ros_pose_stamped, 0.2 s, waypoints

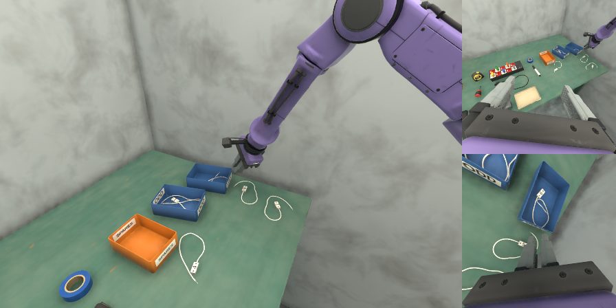R 372 -694 101, 26 -44 -86, 15 -86 48, 13. L 488 6 402, 40 -75 -52, -91 -36 -19, 94. Camera 516 -58 540, -16 -85 -51, -98 18 0
right_pose: {position: {x: 0.3722, y: -0.6939, z: 0.1014}, orientation: {x: 0.959, y: 0.106, z: 0.109, w: 0.239}}
right_gripper: {position: 0.0132}
left_pose: {position: {x: 0.4879, y: 0.0055, z: 0.4024}, orientation: {x: 0.692, y: -0.530, z: 0.446, w: 0.204}}
left_gripper: {position: 0.0940}

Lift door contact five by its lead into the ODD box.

right_pose: {position: {x: 0.3657, y: -0.7128, z: 0.0887}, orientation: {x: 0.953, y: 0.192, z: 0.060, w: 0.227}}
left_pose: {position: {x: 0.4879, y: 0.0051, z: 0.4024}, orientation: {x: 0.692, y: -0.530, z: 0.446, w: 0.204}}
